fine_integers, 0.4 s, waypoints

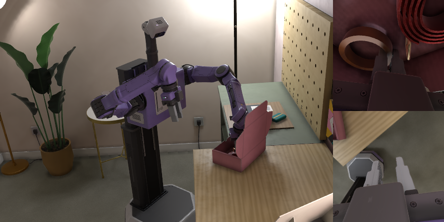R 479 -336 348, 18 2 -98, 18 -98 1, 28. L 546 47 29, -19 18 -96, -71 -71 0, 10. Base. Camera 1441 -1451 1063, -61 67 -42, 76 64 -8
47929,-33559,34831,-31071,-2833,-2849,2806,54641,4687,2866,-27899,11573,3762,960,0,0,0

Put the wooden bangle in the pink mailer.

47883,-33609,34869,-31050,-2744,-2927,2806,54643,4679,2045,-27975,11428,3731,2,-2,0,1
